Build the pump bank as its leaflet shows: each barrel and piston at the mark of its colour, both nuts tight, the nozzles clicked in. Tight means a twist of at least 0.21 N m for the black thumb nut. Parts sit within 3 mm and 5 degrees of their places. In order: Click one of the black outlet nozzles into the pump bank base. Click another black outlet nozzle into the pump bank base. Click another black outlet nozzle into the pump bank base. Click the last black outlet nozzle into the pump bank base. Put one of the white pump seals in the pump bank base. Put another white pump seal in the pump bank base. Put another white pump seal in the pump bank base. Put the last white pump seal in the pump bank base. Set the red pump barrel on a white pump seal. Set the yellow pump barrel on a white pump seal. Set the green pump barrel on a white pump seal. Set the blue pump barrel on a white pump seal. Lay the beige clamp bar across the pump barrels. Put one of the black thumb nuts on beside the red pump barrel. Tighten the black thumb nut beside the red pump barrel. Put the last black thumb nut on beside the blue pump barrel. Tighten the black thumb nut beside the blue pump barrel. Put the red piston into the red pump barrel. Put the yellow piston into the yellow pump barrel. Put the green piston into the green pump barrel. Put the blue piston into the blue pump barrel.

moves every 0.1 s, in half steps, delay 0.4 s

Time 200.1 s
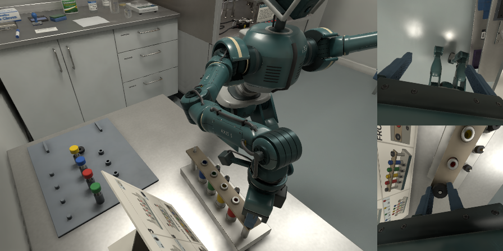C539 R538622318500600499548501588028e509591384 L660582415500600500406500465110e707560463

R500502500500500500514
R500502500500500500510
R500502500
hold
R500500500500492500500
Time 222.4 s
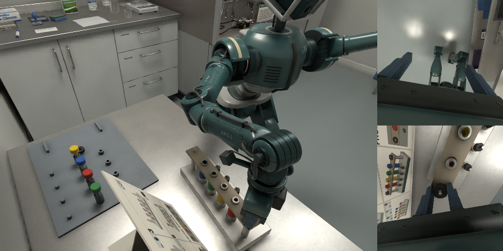C539 R538622318500600500553500585027e509592384 L660582415500600500406500465110e706560463

R500500500498500501511
hold
hold
R500500500500492500500e497494499
R500500500500456500500e496492500
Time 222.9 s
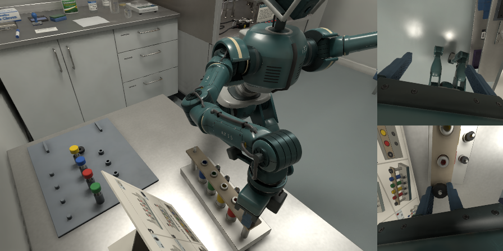C539 R538623318500600500567500574032e509593384 L660582415500600500406500465110e706560463

R500500500500416500500
R500498500500398500500
R500500500503396501500
R500500500503396501500
R502500499500396500500e496490502 Le501500502
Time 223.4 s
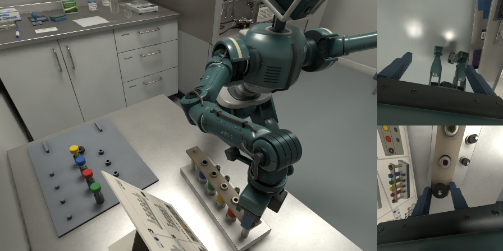C539 R538623318500600499555501583038e509592384 L660582415500600500406500465110e706560463

R500500500500396500500
R500500500501396502500
R500500500503396501500
R500500500502396499500
R500500500500396500500
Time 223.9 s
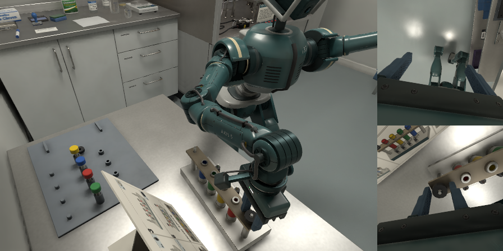C539 R538622318500600499461501592038e508591384 L660582415500600500406500465110e706560463

R500500500500396500500e496492502
R500500500501396502500
R500500500501398502500
R500500500501396502500
R500500500502396499500
